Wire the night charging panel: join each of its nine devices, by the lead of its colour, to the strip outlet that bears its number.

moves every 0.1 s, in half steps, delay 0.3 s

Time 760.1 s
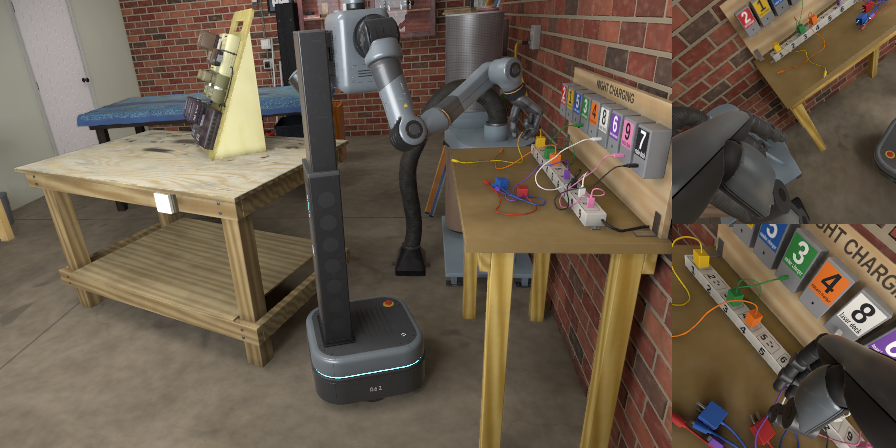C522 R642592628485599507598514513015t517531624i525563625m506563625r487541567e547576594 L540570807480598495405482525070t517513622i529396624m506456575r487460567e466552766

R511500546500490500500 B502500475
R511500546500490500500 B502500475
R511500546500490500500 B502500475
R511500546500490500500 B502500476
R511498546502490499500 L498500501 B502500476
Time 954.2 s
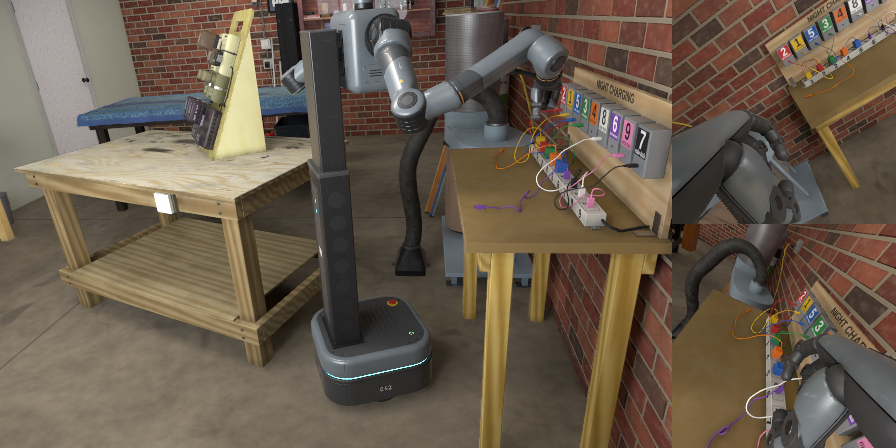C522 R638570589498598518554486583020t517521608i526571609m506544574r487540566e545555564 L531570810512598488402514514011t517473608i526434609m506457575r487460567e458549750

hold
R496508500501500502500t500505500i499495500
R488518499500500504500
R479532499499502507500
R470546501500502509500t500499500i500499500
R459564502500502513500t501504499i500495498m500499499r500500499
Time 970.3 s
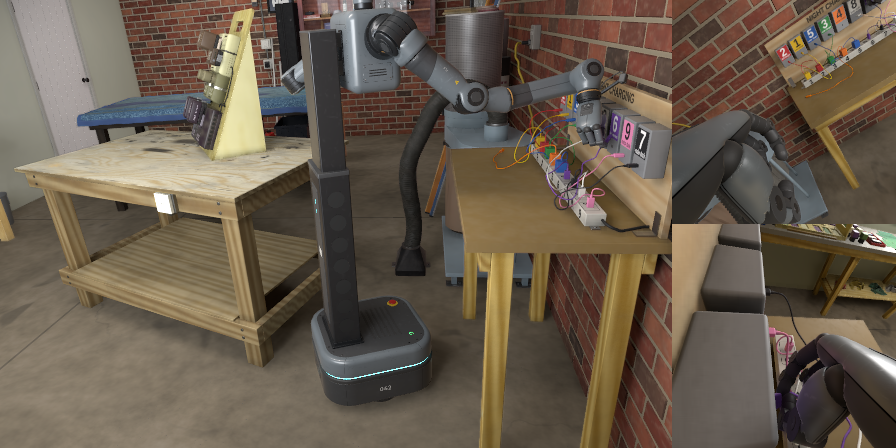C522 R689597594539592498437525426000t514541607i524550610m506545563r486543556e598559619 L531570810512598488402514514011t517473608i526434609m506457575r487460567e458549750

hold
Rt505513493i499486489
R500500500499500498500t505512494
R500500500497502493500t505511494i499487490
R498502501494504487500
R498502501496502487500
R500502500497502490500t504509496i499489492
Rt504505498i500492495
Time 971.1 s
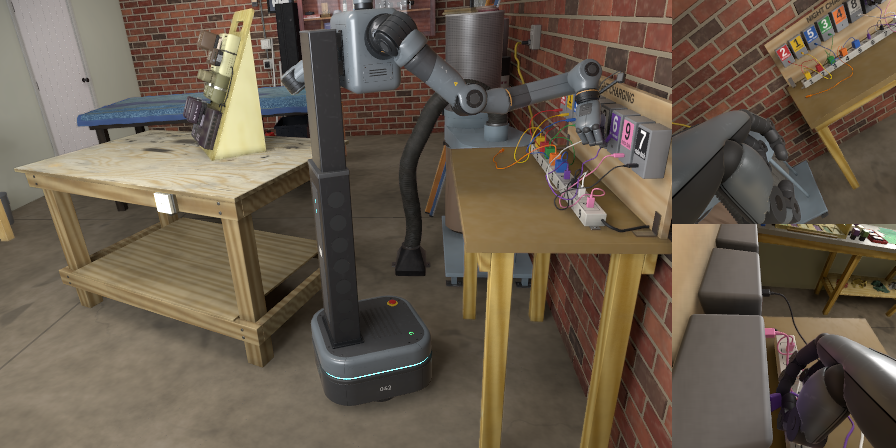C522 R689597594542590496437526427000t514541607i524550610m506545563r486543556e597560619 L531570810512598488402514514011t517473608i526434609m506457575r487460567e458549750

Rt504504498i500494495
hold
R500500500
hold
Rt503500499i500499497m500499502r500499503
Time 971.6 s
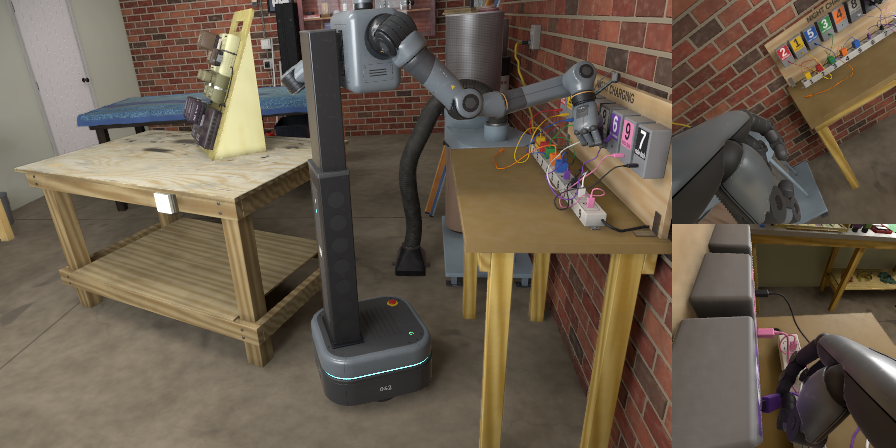C522 R689598594548588494438528427000t514541607i524549610m506545563r486543556e594563619 L531570810512598488402514514011t517473608i526434609m506457575r487460567e458549750

Rt503491501i501510499m500500506r500499505
Rt503486502i502516500m500498508r500497507
Rt502485503i502516501m500499508r500498507
Rt500491501m500500506r500500506
Rt500496499r500500504
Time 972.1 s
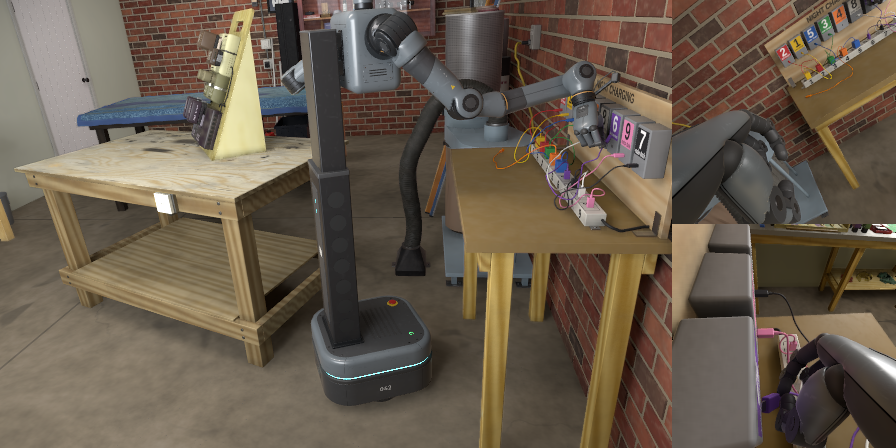C522 R689598594548588494438528427000t517534607i525557608m506544569r487541561e594563619 L531570810512598488402514514011t517473608i526434609m506457575r487460567e458549750

Rt500499499
Rm500500501
hold
hold
R496496500
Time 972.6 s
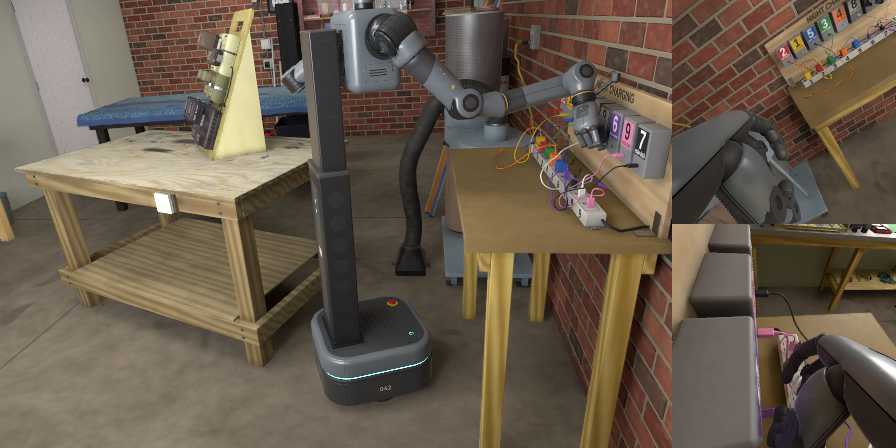C522 R689598594548588494438528427014t517525608i526567609m506544574r487540567e594563619 L531570810512598488402514514011t517473608i526434609m506457575r487460567e458549750

R489492501
R479484503
R473480504
R470476506
R472478507
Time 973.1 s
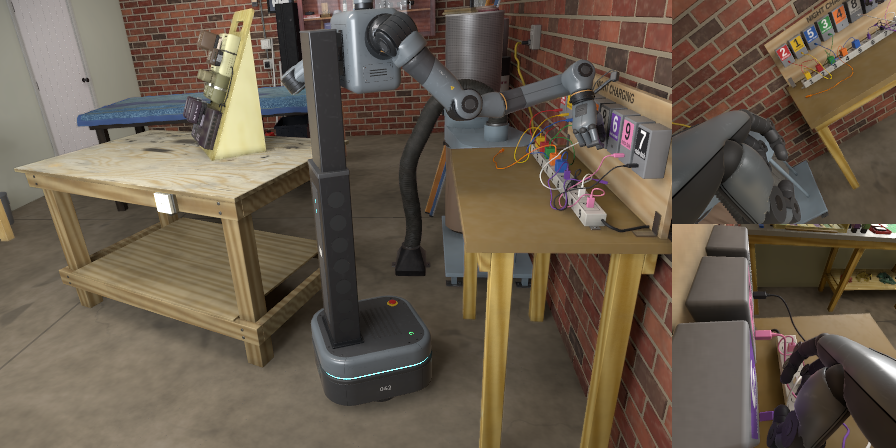C522 R688596594548588494438528427014t517525608i526567609m506544575r487540567e593564619 L531570810512598488402514514011t517473608i526434609m506457575r487460567e458549750

R480482505e488510493
R487490502
R494494501
hold
R500500500
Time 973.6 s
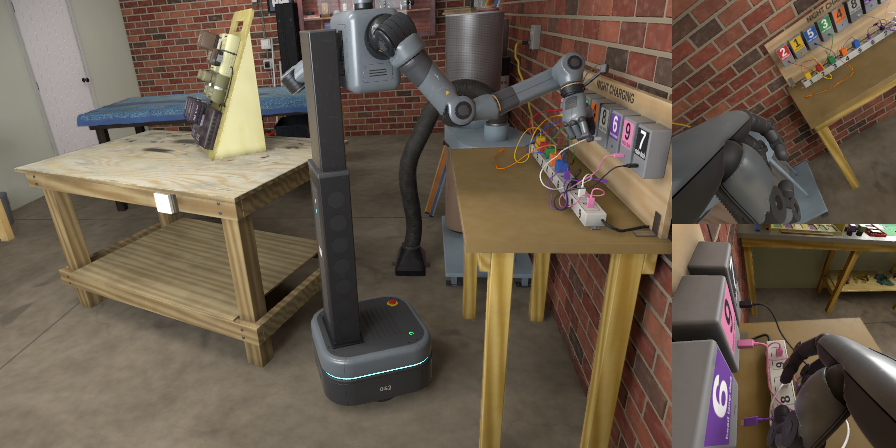C522 R681591595548588494438528427014t517525608i526567609m506544575r487540567e589568618 L531570810512598488402514514011t517473608i526434609m506457575r487460567e458549750

hold
Rt500502500i500498500
R496504500497498499500t500504499i499496499m500500499r500500499
R489510501494496501500t500502500i500498500m500501500r500501500
R478518504493492503500t501504498i500496498m500500499r500500499
R470522508490490503500t500499500i500501500m500500501r500500501
R466528508488488503500
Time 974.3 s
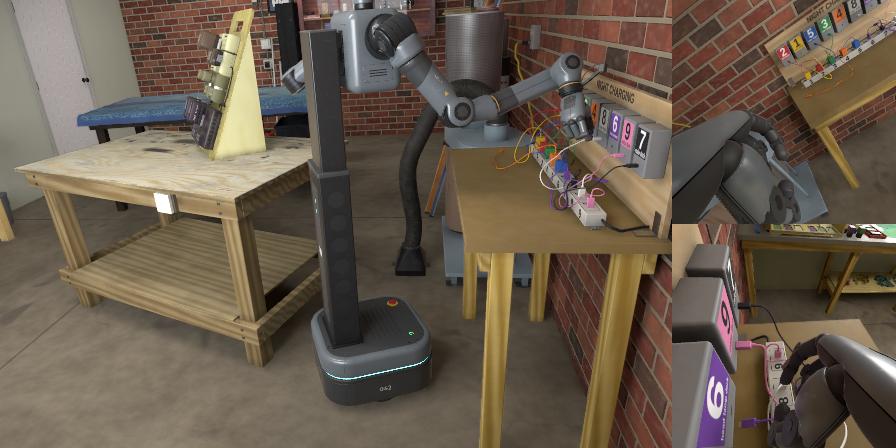C522 R679591595548588492439527425010t517528607i526564609m506544574r487540566e587569617 L531570810512598488402514514011t517473608i526434609m506457575r487460567e458549750

R463530507487486504500
R463528507487488504500
R468526507488488503500r500500499
R476520505492490502500
R484512503494494501500
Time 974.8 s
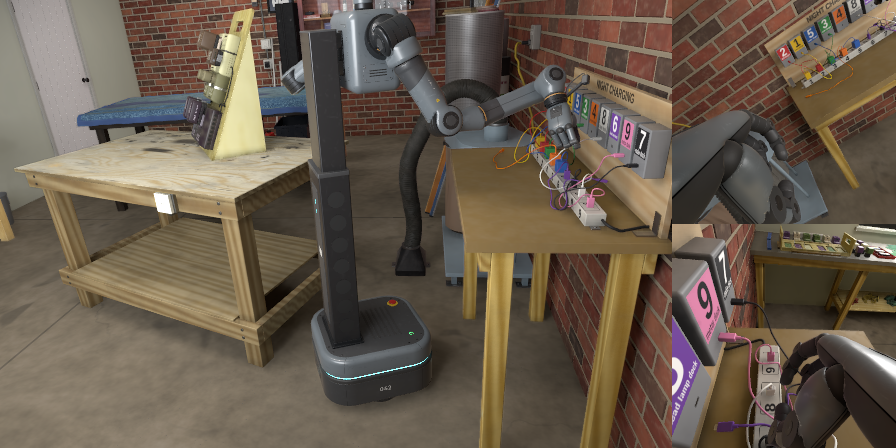C522 R670598597546588488447516417011t517527607i526565609m506544575r487540567e576575615 L531570810512598488402514514011t517473608i526434609m506457575r487460567e458549750

R492506502
hold
hold
hold
R506504499501500502500t500502500i500499500
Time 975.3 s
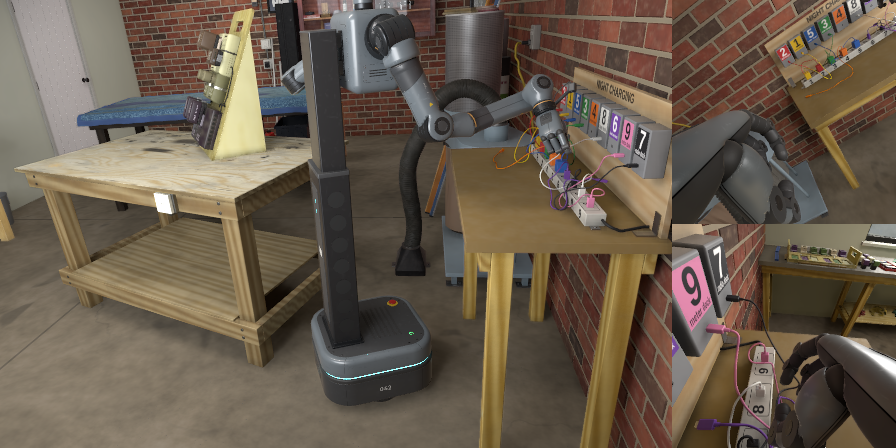C522 R666601597546588486451511413011t517527607i526565609m506544575r487540566e571578614 L531570810512598488402514514011t517473608i526434609m506457575r487460567e458549750

R515510499t501507498i500493498m500500498r500500499
R526516499t500502500i500498500m500500499r500500501
R535522499499500503500t500504499i499496499r500501500
R539528499500500504500t501513495i499488494m500500498r500501498
R540528501t500499501i500500501m500500501r500500501
R535528499501500502500t501505498i500494498m500500499r500500499
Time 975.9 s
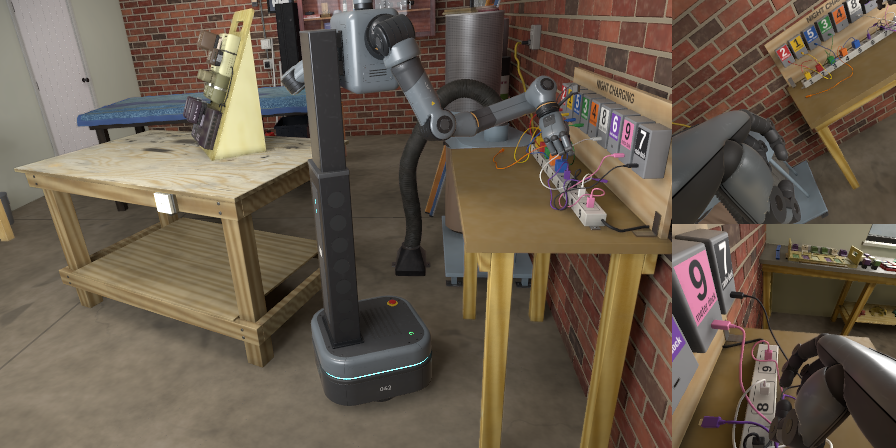C522 R670604597545588486451511413005t518531606i525561608m506544574r487540566e575576615 L531570810512598488402514514011t517473608i526434609m506457575r487460567e458549750

R528528498t499493503i501507504m500500502r500499501
R518528496
R510528497r500500501
R507528497
R505528497
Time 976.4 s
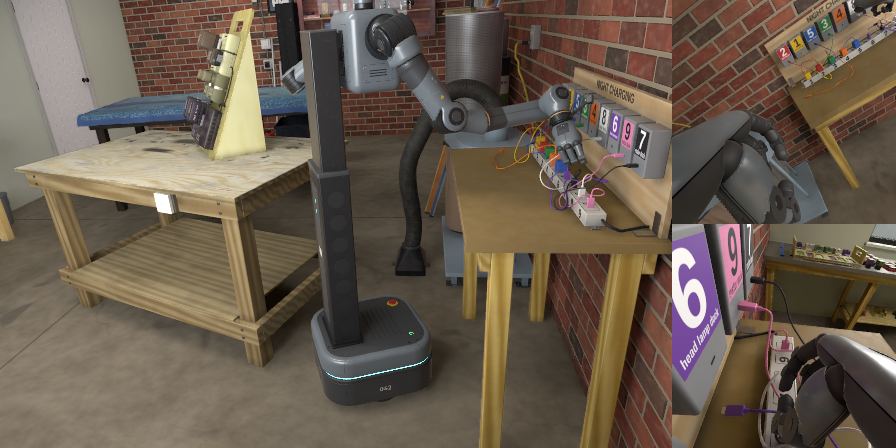C522 R679611597542590486451510414000t518536605i525556606m506544574r487540566e583572617 L531570810512598488402514514011t517473608i526434609m506457575r487460567e458549750

R505526497i500501500
R504524498
R502522499
R500520500
R500516500
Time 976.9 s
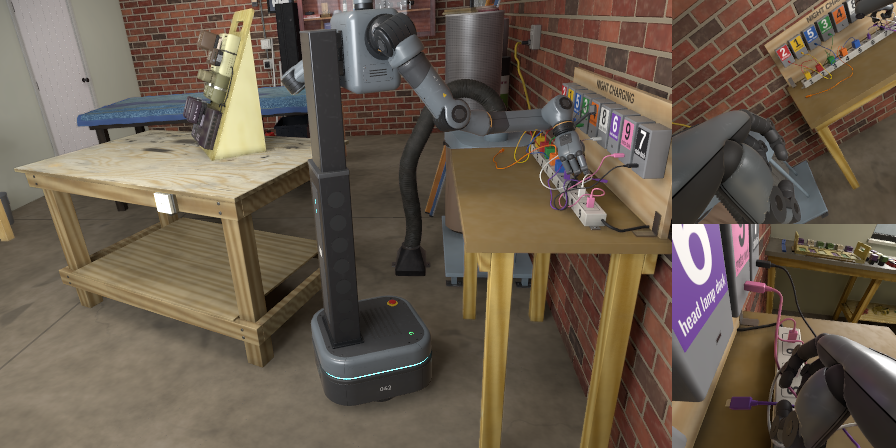C522 R681620596542590486451510414005t517531607i525561609m506544575r487540567e585571618 L531570810512598488402514514011t517473608i526434609m506457575r487460567e458549750

R500514500
R500512500
R500508500
R500504500
R500502500
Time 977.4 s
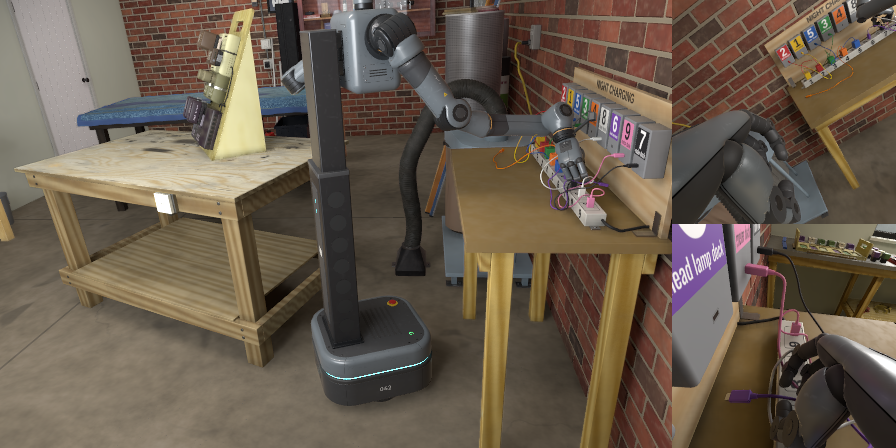C522 R681624596542590486451510414005t517531607i525562609m506544575r487540567e585570619 L531570810512598488402514514011t517473608i526434609m506457575r487460567e458549750

Ri500499500
hold
hold
hold
hold
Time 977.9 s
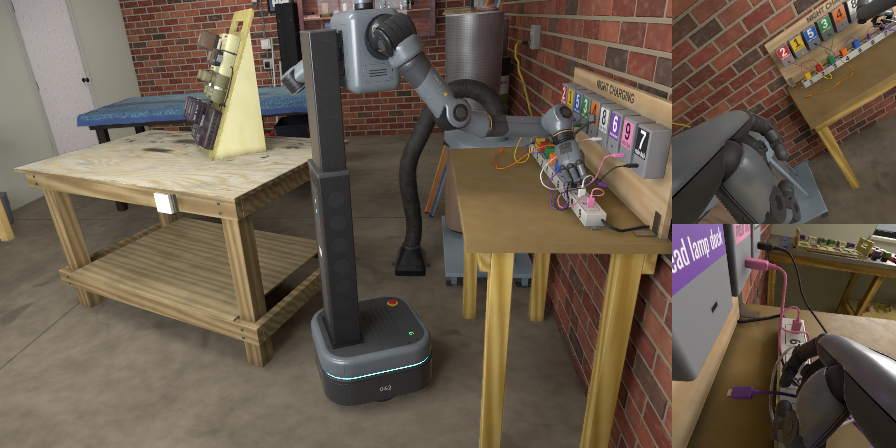C522 R681625596542589486451510414005t517531607i525562609m506544575r487540567e585570619 L531570810512598488402514514011t517473608i526434609m506457575r487460567e458549750

hold
hold
R500502500
R500506500i500501500
R500508500
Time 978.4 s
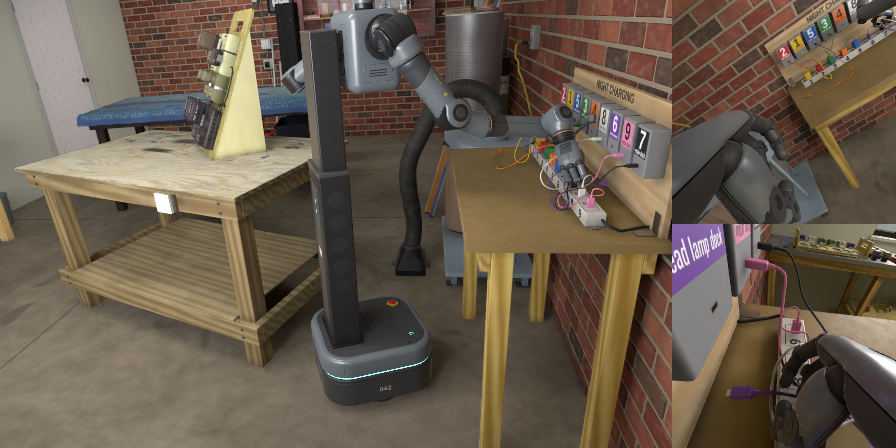C522 R681625596542589486451510414005t517531607i525561609m506544575r487540567e585570619 L531570810512598488402514514011t517473608i526434609m506457575r487460567e458549750

R500506500
hold
R500502500
hold
hold
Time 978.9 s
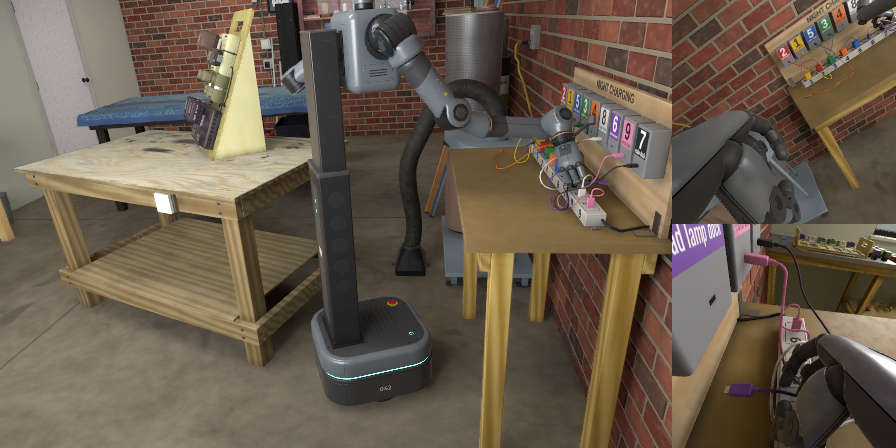C522 R681627596542589486451510414005t517531607i525562609m506544575r487540567e585570619 L531570810512598488402514514011t517473608i526434609m506457575r487460567e458549750

Ri500499500
hold
Rt500505500i499495500
hold
Ri499495500
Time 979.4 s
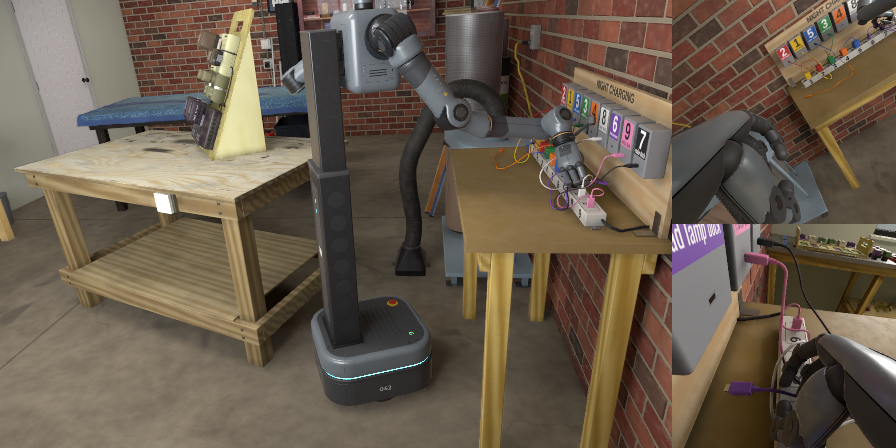C522 R681627596542589486451510414005t517531607i525562609m506544575r487540567e586570619 L531570810512598488402514514011t517473608i526434609m506457575r487460567e458549750

Rt500503500i499495500
Ri499495500
Rt500503500i499495500
Rt500503500i500495499
Rt500504500i500495499
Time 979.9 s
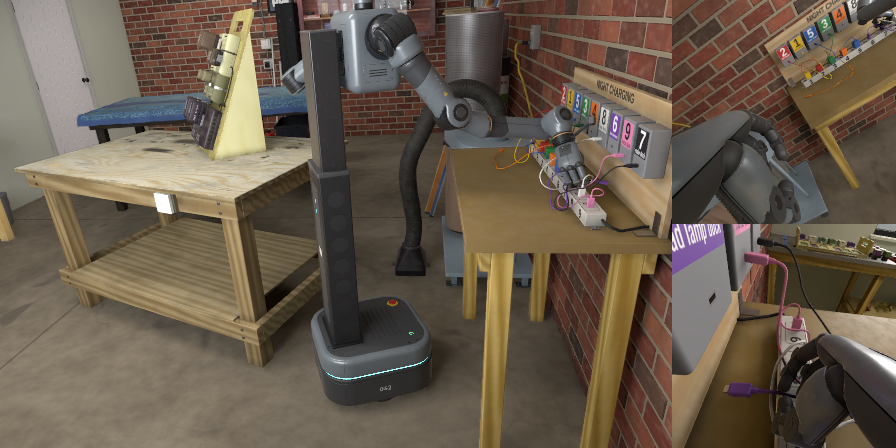C522 R681627596542589486451510414000t517536607i525555609m506544575r487540567e586570619 L531570810512598488402514514011t517473608i526434609m506457575r487460567e458549750

Rt500505499i500495498
Rt501505497i500494496m500500499r500500499
Rt501511494i499489493m500500497r500500497
Rt502515491i499485489
Ri499486490m500500497r500500497
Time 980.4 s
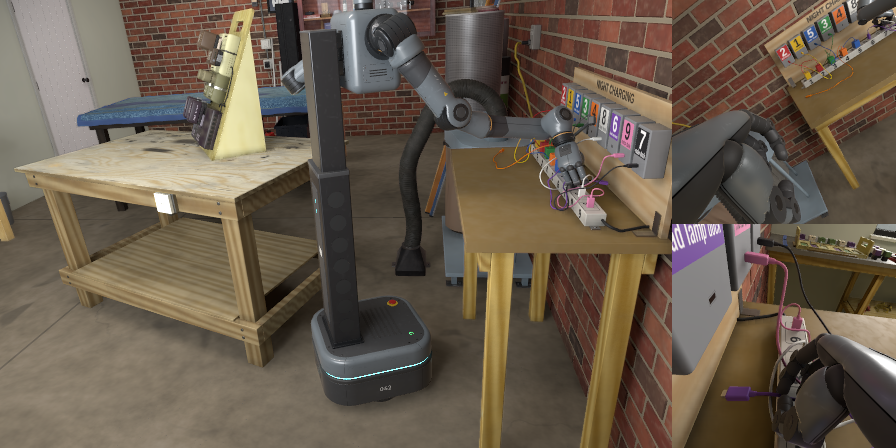C522 R681627596542589486451510414000t517537609i524552610m506544575r487540567e586570619 L531570810512598488402514514011t517473608i526434609m506457575r487460567e458549750

Rm500500497r500500497
Rt502512494i499489492m500500497r500500497
Rm500500497r500500497
Rm500500497r500500497
Rt503513493m500500497
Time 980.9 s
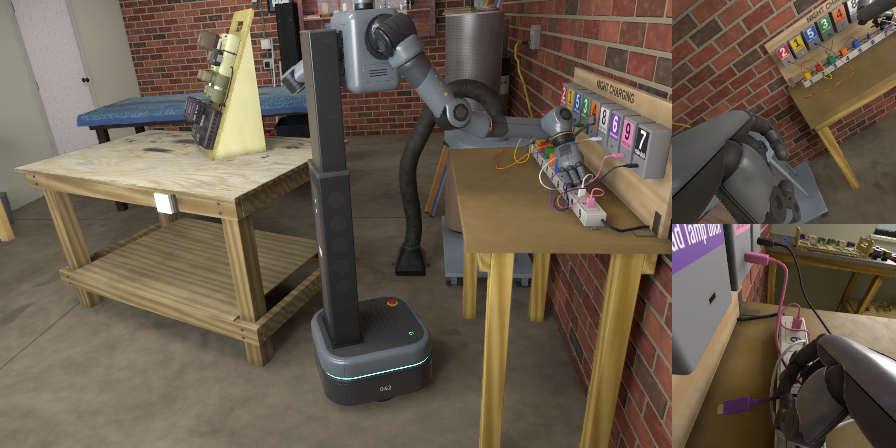C522 R681627596542589486451510414000t517540607i524549608m506544571r487541562e586570619 L531570810512598488402514514011t517473608i526434609m506457575r487460567e458549750

Rm500500497r500501497
Rm500500497
Rm500500497
Rm500501498r500501499
hold
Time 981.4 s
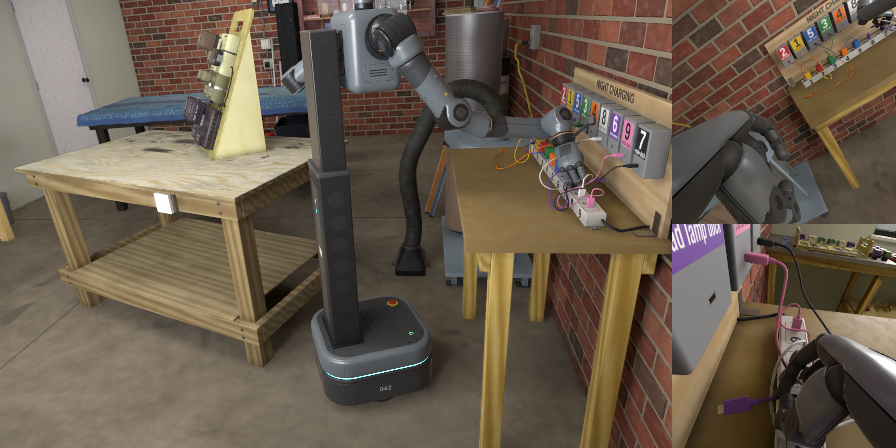C522 R681627596542589486451510414000t517540607i524549608m506544566r487541558e586570619 L531570810512598488402514514011t517473608i526434609m506457575r487460567e458549750

R500498500r500501499
R500496500
R497492499e497500490
R497486499
R497482499
R496480500
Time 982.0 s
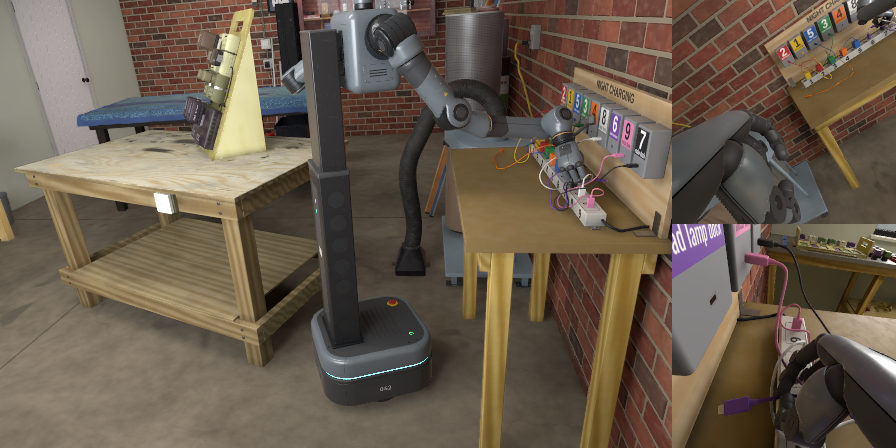C522 R682626596542589486451510414000t517540607i524549608m506545564r486543556e585570619 L531570810512598488402514514011t517473608i526434609m506457575r487460567e458549750

R494476501
R490474503m500500499
R487472502
R484472503
R484474503
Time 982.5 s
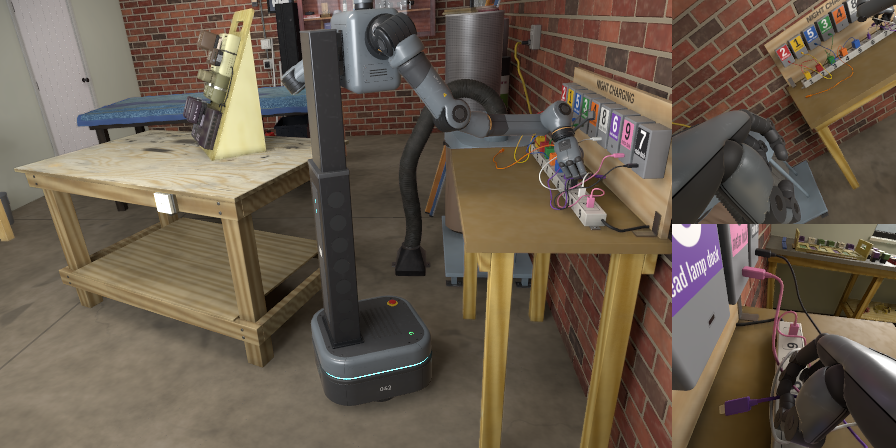C522 R680621596543589486451510414000t517540607i524549608m506545564r486543556e583571617 L531570810512598488402514514011t517473608i526434609m506457575r487460567e458549750

R484476503
R487482502
R492488502
R496494500
hold
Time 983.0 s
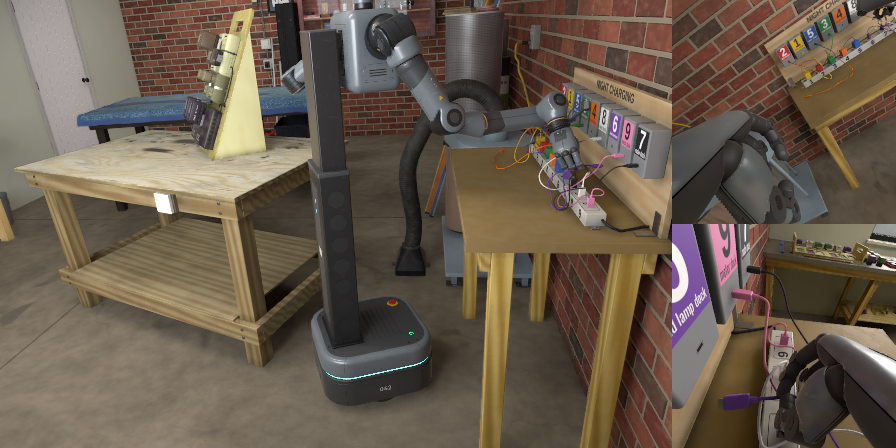C522 R676615597542589486451510414000t517540607i524549608m506545563r486543556e580573616 L531570810512598488402514514011t517473608i526434609m506457575r487460567e458549750

R500500500
hold
hold
hold
hold
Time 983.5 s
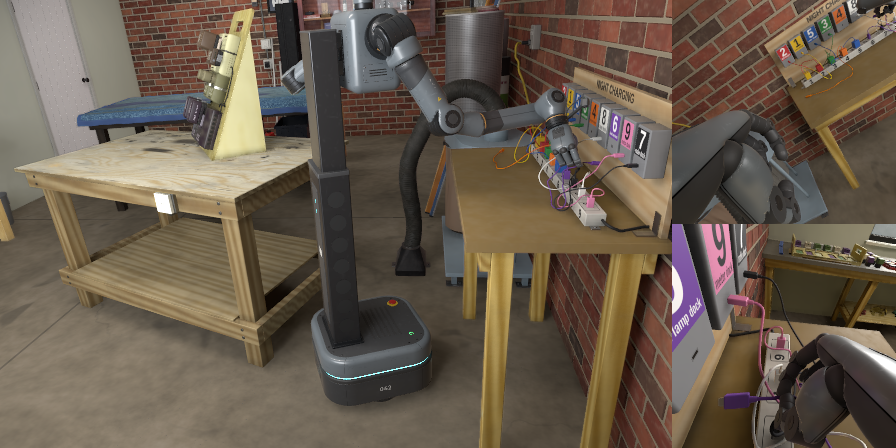C522 R675613597542590486451510414000t517540607i524549608m506545563r486543556e579574616 L531570810512598488402514514011t517473608i526434609m506457575r487460567e458549750

R501500502
hold
hold
hold
R494498501
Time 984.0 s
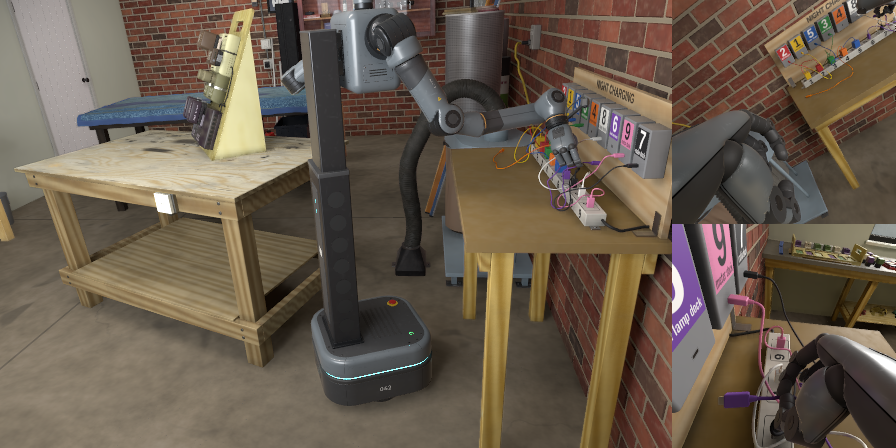C522 R675613597542590486451510414000t517540607i524549608m506545563r486543556e579574616 L531570810512598488402514514011t517473608i526434609m506457575r487460567e458549750

R487496500
R478494500501498502500
R470490501
R457488503500496500500
R448486503500494500500
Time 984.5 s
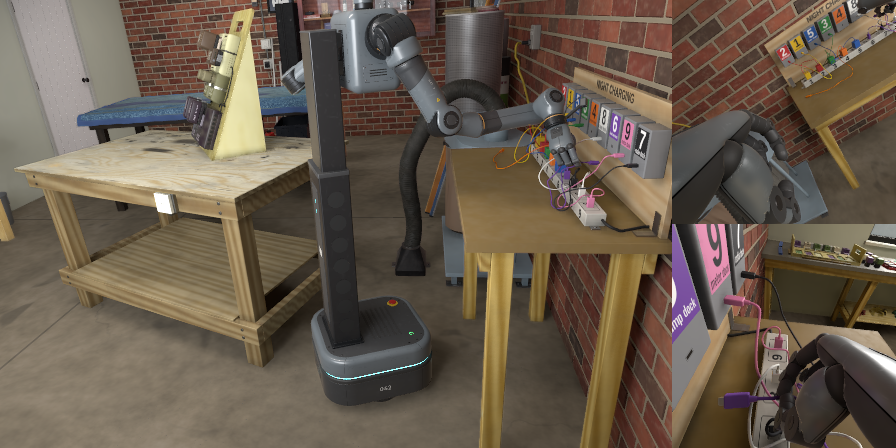C522 R674612597542590486451510413000t517540607i524549608m506545563r486543556e578574616 L531570810512598488402514514011t517473608i526434609m506457575r487460567e458549750

R439486503499492503500e442520481
R433488504500490504500
R428494502500488504500
R427500504500484504500
R424502503500482504500
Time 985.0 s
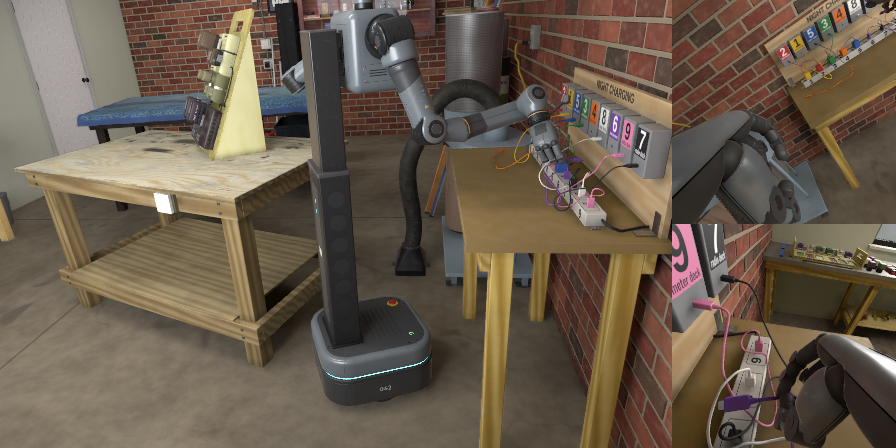C522 R658609598542590489457509410000t517540607i524549608m506545563r486543556e562580612 L531570810512598488402514514011t517473608i526434609m506457575r487460567e458549750

R422502504500482504500e417502476
R422504504500482504500e416498474
R424506503500482504500e417492476
R431510504500482504500
R438514505500484504500
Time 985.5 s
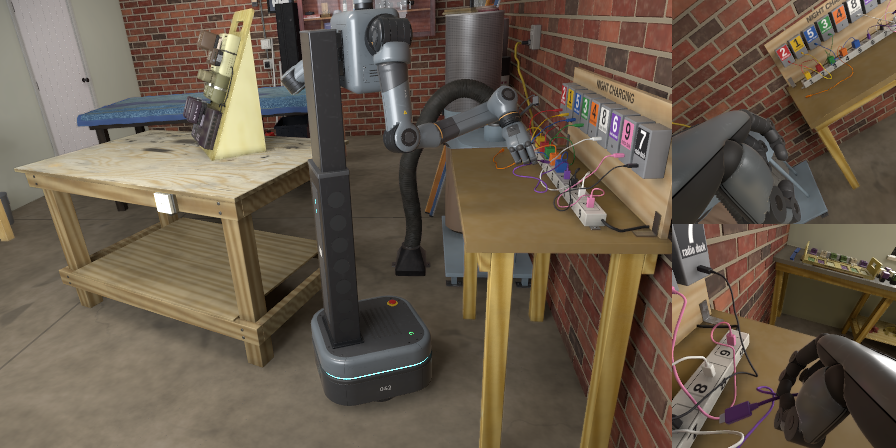C522 R639609599540592495470508405000t517540607i524549608m506545563r486543556e544582608 L531570810512598488402514514011t517473608i526434609m506457575r487460567e458549750

R446524504500488504500
R457532503500490504500
R467540505501492502500
R476544505501494502500
R479548503e478490491
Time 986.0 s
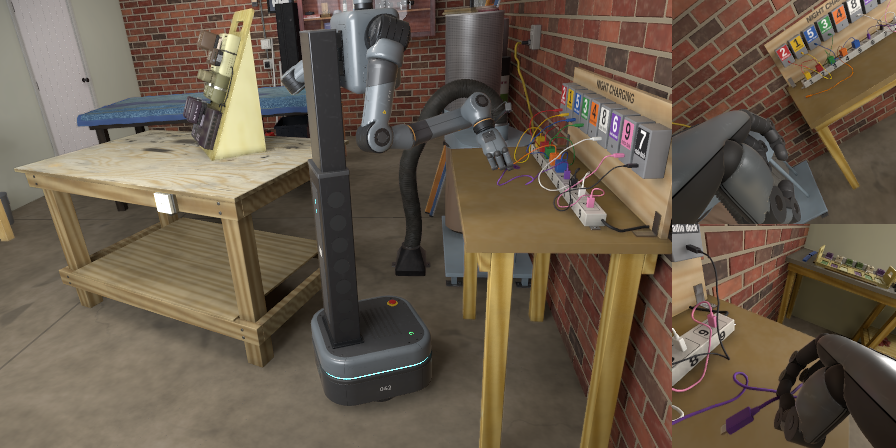C522 R622613600537593501484507402000t517540607i524549608m506545563r486543556e524579603 L531570810512598488402514514011t517473608i526434609m506457575r487460567e458549750

R480548505500496500500
R481548502500496500500
R482546504501496502500
R484542503
R487536502500498500500
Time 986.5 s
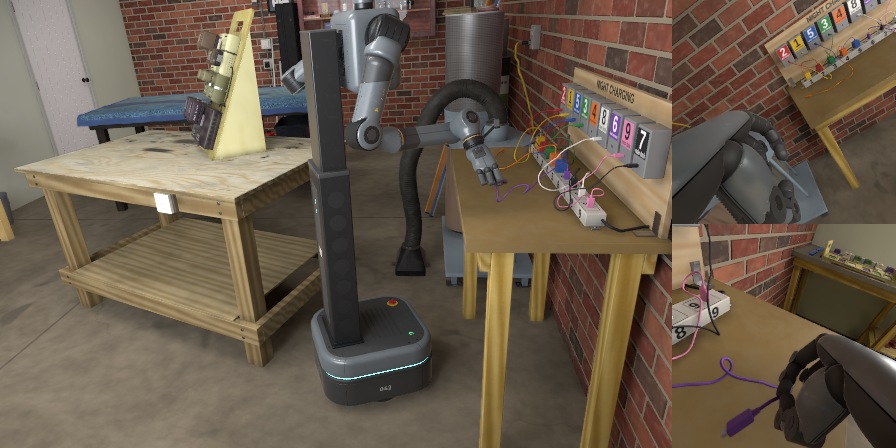C522 R615627602536593502489507401000t517540607i524549608m506545563r486543556e515575601 L531570810512598488402514514011t517473608i526434609m506457575r487460567e458549750

R494532501
R496526502
R498520501
R500514500e504500494
R500508500
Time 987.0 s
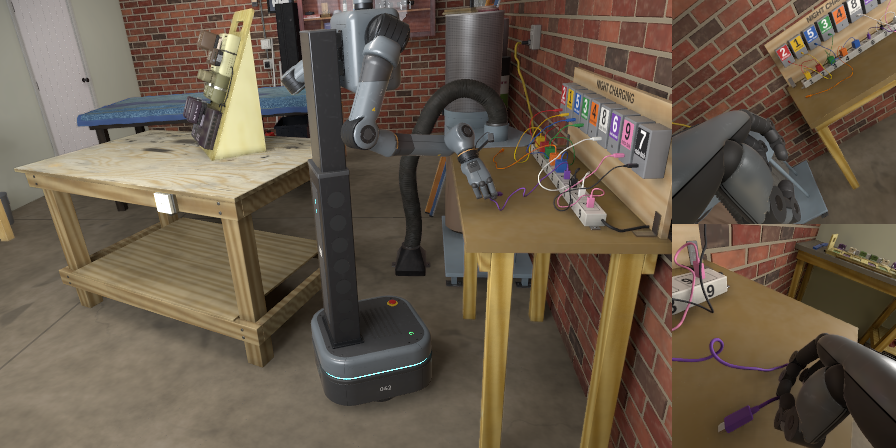C522 R612636602535594503491507401000t517540607i524549608m506545563r486543556e513575601 L531570810512598488402514514011t517473608i526434609m506457575r487460567e458549750

R500504500
R500502500
hold
R500500500
hold
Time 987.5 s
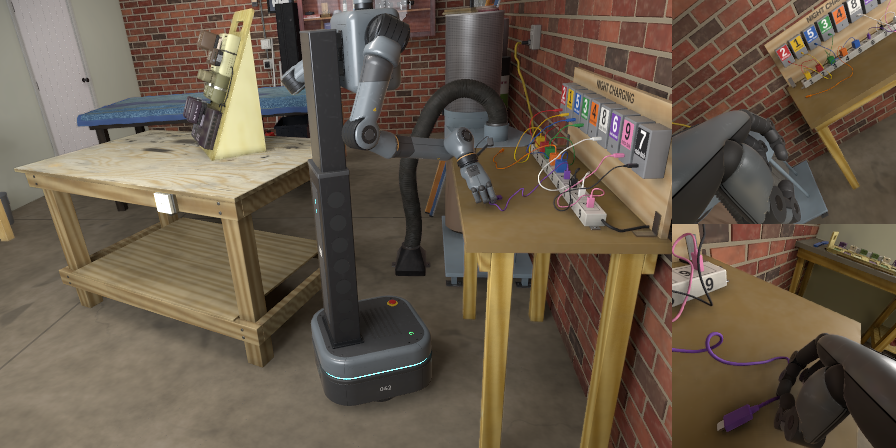C522 R612639602535593503491507401000t517540607i524549608m506545563r486543556e514575601 L531570810512598488402514514011t517473608i526434609m506457575r487460567e458549750

hold
Rt502507496i500495495m500499503r500499502
Rt501495499i501508499m500498507r500499505
Rt501486501i502517501m500499507r500500507
Rt502484502i502518501m500499508r500500507
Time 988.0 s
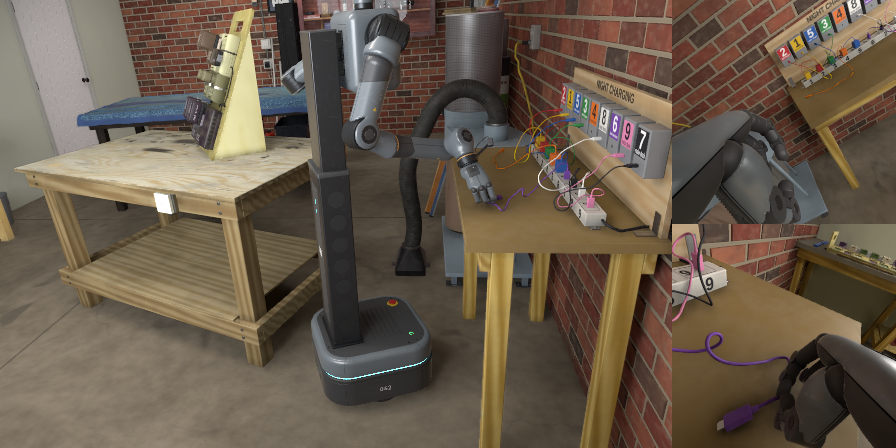C522 R612639602535593503491507401000t517540607i524549608m506545563r486543556e514575601 L531570810512598488402514514011t517473608i526434609m506457575r487460567e458549750

Rt501486502i501516501m500500506r500499505
Rt500495500i500506500r500498504
Ri500501500
Rt500501500i500498501
Ri500498500
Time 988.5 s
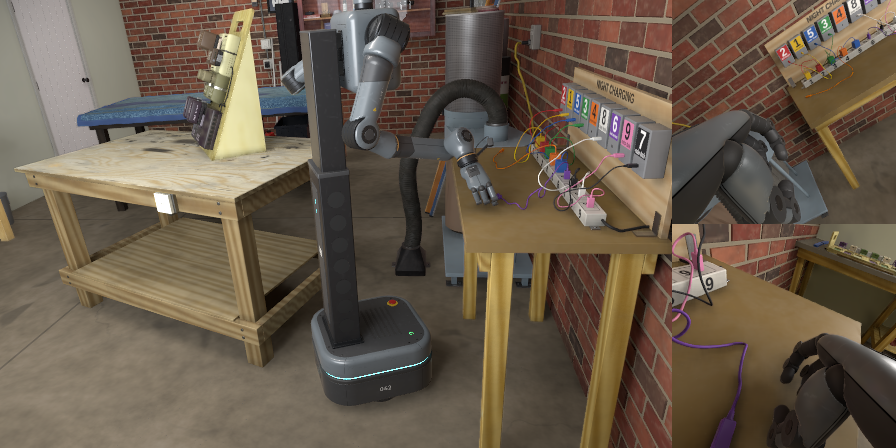C522 R612639602535593503491507401015t517524608i526569609m506543574r487541565e514575601 L531570810512598488402514514011t517473608i526434609m506457575r487460567e458549750

hold
hold
hold
hold
hold
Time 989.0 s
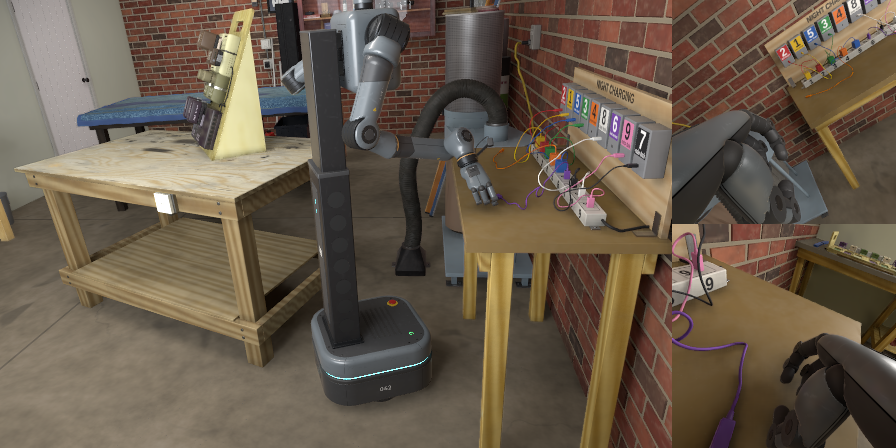C522 R612639602535593503491507401014t517525608i526567609m506543575r487540567e514575601 L531570810512598488402514514011t517473608i526434609m506457575r487460567e458549750

hold
hold
R500496500
R500492500
R501484502
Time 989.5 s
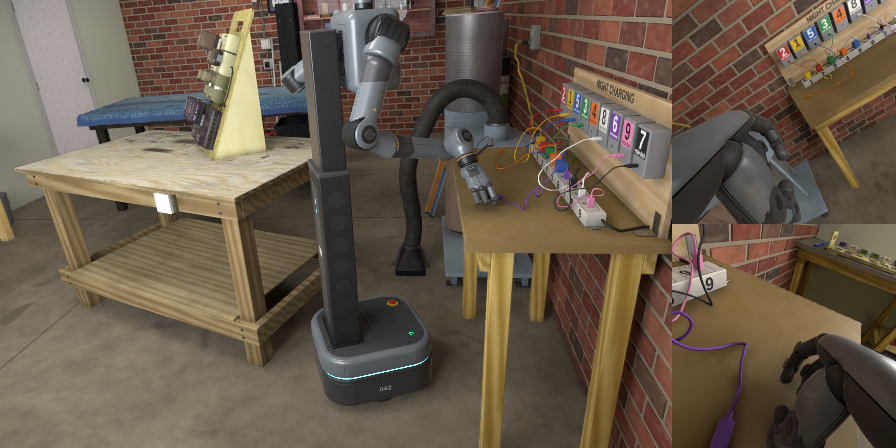C522 R612639602535593503491507401014t517525608i526567609m506543575r487540567e514575601 L531570810512598488402514514011t517473608i526434609m506457575r487460567e458549750

R504478505
R510472511
R516470519
R518470523
R518472523
